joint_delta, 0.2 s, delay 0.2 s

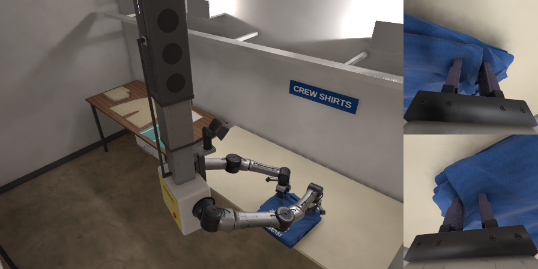R joints 75 24 -75 45 74 -86 -67, 699 -273 90, 0 0 -100, -100 4 0, 29. L joints 79 -10 -90 36 82 -83 -20, 640 -76 92, 0 0 -100, 92 40 0, 33. Torso joints 322. Base. Camera -387 -1112 1529, 35 75 -55, 88 -46 -7

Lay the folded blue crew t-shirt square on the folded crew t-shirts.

R502521480545517503527481 L499511499535497498524480 B500500500
